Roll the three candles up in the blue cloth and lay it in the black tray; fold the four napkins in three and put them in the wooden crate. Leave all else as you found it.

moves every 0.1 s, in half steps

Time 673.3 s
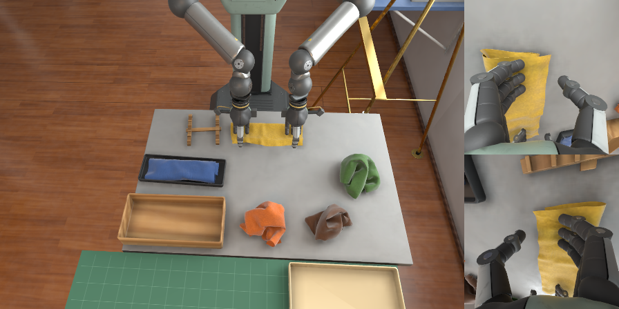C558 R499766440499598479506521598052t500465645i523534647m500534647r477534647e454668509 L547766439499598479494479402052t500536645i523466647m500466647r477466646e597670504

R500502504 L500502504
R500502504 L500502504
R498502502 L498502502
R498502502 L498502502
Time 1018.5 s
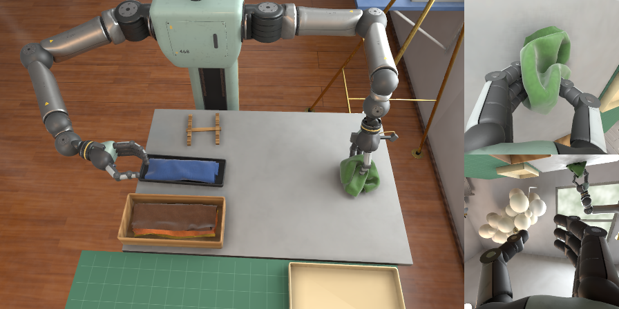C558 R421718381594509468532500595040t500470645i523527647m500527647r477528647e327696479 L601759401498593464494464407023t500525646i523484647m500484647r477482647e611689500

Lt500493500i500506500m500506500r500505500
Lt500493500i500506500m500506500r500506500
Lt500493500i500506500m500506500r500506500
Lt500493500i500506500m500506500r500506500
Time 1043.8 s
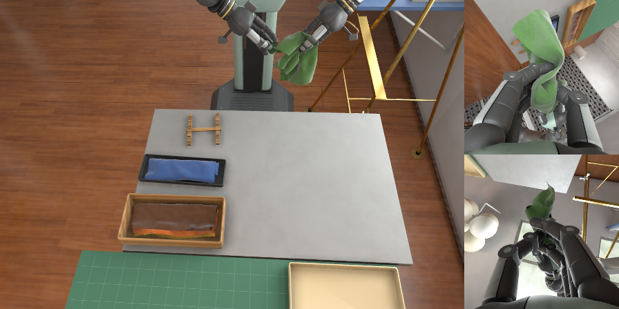C558 R522674458574562475507529595000t500497644i523492643m500510650r477495643e419642537 L547677459432569476480451415000t500507644i523507643m500492650r477504643e635654537

R500494502 L500500502504498502500
hold
hold
hold
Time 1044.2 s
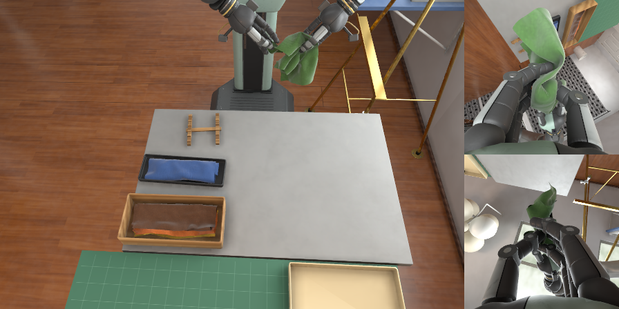C558 R522673458573563474506531595000t500497644i523492643m500510650r477495643e420640537 L547677459431569477481452414000t500507644i523507643m500492650r477504643e635654537

hold
hold
L496498504
L494498502
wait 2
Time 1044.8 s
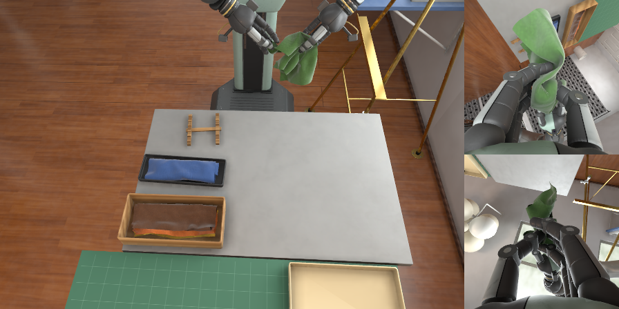C558 R522673458573563474507531595000t500497644i523492643m500510650r477495643e420640537 L547677459431569477481452414000t500507644i523507643m500492650r477504643e635654536

hold
L498496504
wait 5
Lt500487494i500501500m500516493r500500499
Lt500493496i500494501m500510494r500494501
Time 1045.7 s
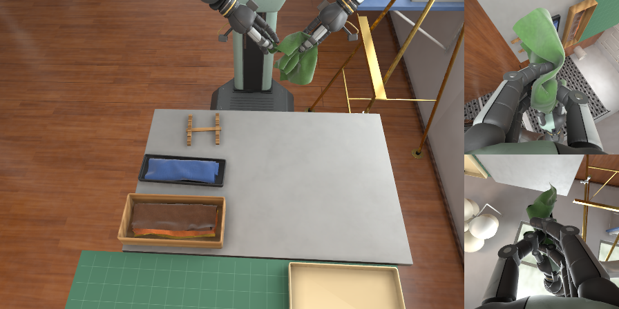C558 R522673458573563474507531595000t500497644i523492643m500510650r477495643e420640537 L547677459431569477481452414000t500507644i523507643m500492650r477504643e635654537

Lt500503499i500485503m500500496r500486503
Lt500509501i500483503m500495497r500483504
Lt500510502i500484503m500495498
Lt500508502i500490501m500495499r500493501
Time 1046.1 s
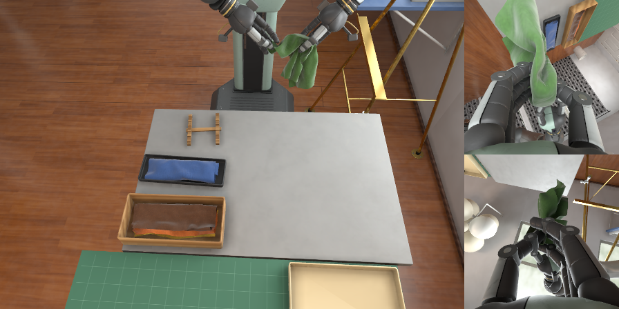C558 R522673458573563474507531595000t500497644i523492643m500510650r477495643e420640537 L547677459431569477481452414009t500514645i523489647m500487647r477488647e635654537

Lt500504501i500495500r500497500
Lt500501500m500499500
Lt500502500i500498500m500498500r500497500
Li500498500
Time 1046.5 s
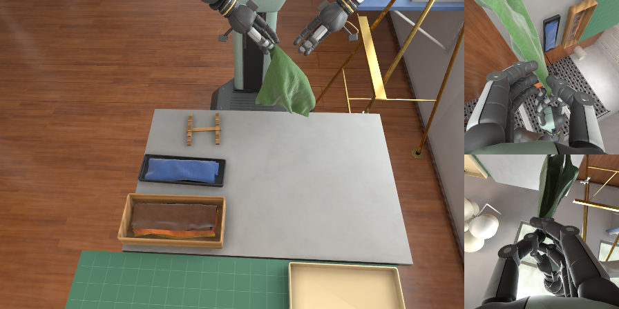C558 R522673458573563474507531595000t500497644i523492643m500510650r477495643e420640537 L547677459431569477481452414014t500516645i523485646m500485646r477485647e635654537

Lt500502500i500498500
hold
Lt500502500i500498500m500498500r500498500
Lt500503500i500497500m500497500r500497500
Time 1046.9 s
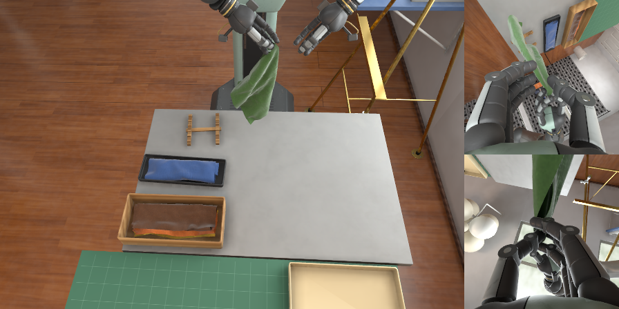C558 R522673458573563474506531595000t500497644i523492643m500510650r477495643e420640537 L547677459431569477481452414017t500518645i523483646m500483646r477483647e635654537

L500498502
hold
Lt500502500i500498500m500498500r500498500
L500498504t500502500i500498500m500498500r500498500
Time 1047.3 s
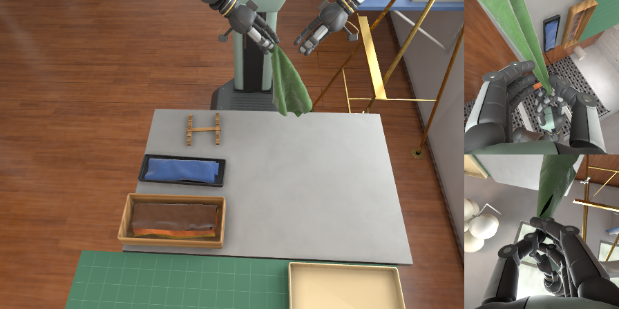C558 R522673458573563474506531595000t500497644i523492643m500510650r477495643e420640537 L547677459431569477481452414022t500521645i523481647m500481646r477481647e635654537

L502498504t500502500i500498500
L504498504t500504500i500496500m500496500r500497500
L504498504t500502500i500498500m500498500r500498500e500494504
L506496504t500505500i500496500m500495500r500495500
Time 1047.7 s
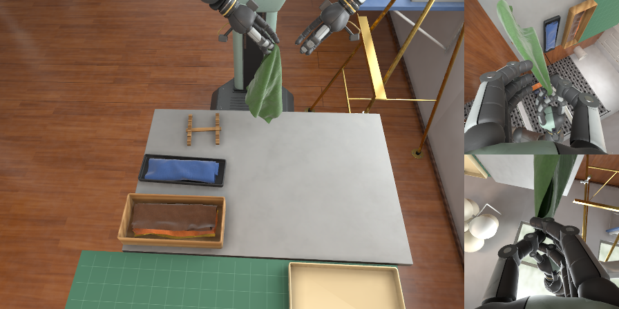C558 R522673458573563474506531595000t500497644i523492643m500510650r477495643e420640537 L548677459431569477481452414028t500524645i523478647m500478646r477478647e636653537

L508494503t500502500i500499500m500498500r500498500
L512496503t500505500i500496500m500496500r500496500
L514496503t500502500i500498500m500499500r500499500
L516494505t500505500i500495500m500496500r500496500
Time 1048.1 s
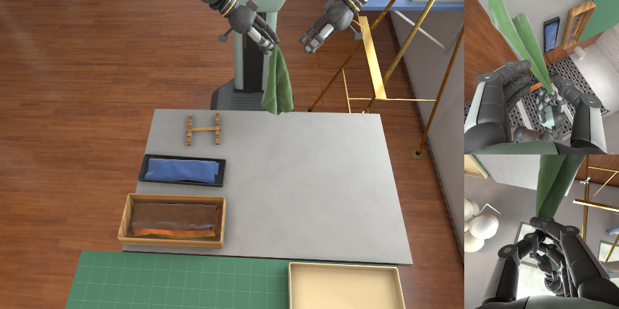C558 R522673458573563474506531595000t500497644i523492643m500510650r477495643e420640537 L551676459431569477481452414035t500527645i523475647m500475646r477475647e637653539

L518494505t500501500i500498500m500498500r500498500
L520494504t500504500i500496500m500495500r500495500
L518494505t500501500i500499500m500498500r500498500
L516494505t500505500i500496500m500496500r500496500
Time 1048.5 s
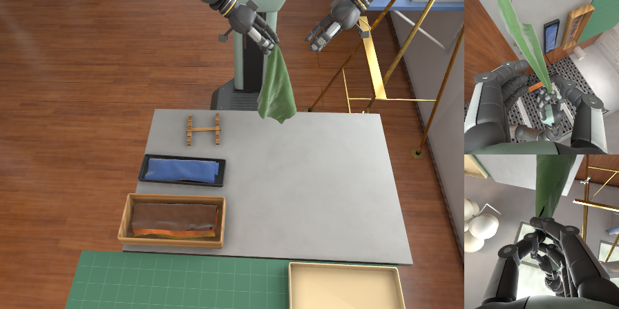C558 R522673458573563474506531595000t500497644i523492643m500510650r477495643e420640537 L555675460431569477481452414042t500530645i523471647m500471646r477471647e638653540

L512494503t500502500i500499500m500499500r500499500
L508496503t500505500i500496500m500496500r500496500
Lt500507500i500493500m500494500r500493500
L500498502m500494500
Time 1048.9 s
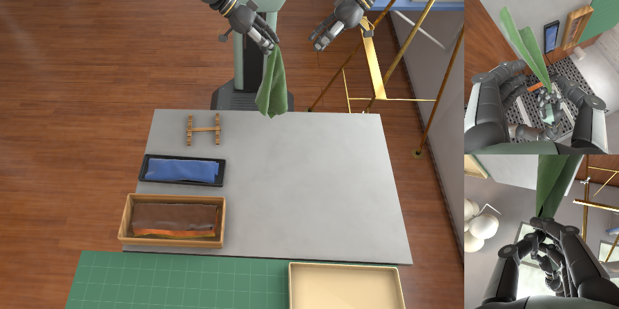C558 R522673458573563474507531595000t500497644i523492643m500510650r477495643e420640537 L558675460431569477481452414052t500536645i523466647m500466646r477466647e639653541

hold
hold
hold
hold
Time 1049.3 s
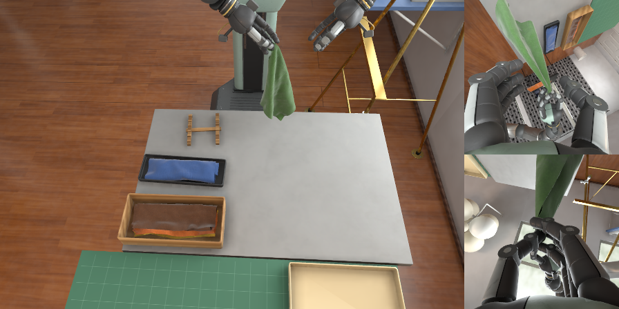C558 R522673458573563474506531595000t500497644i523492643m500510650r477495643e420640537 L558675460431569477481452414057t500538645i523463647m500464646r477463647e639653541

hold
hold
hold
hold
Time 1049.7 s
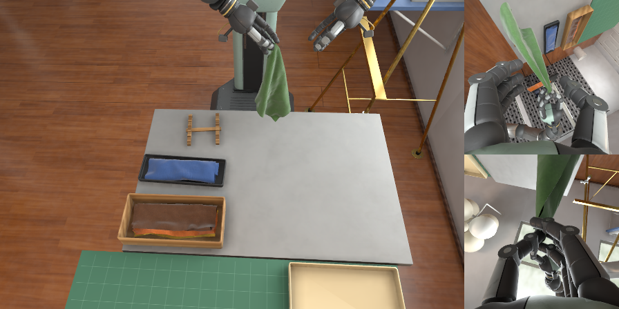C558 R522673458573563474506531595000t500497644i523492643m500510650r477495643e420640537 L558675460431569477481452414057t500538645i523463647m500464646r477463647e639653541

hold
hold
hold
hold
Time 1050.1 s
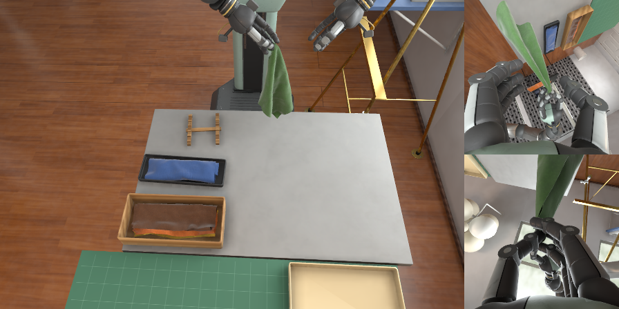C558 R522673458573563474506531595000t500497644i523492643m500510650r477495643e420640537 L558675460431569477481452414057t500538645i523463647m500464646r477463647e639653541

hold
hold
hold
hold
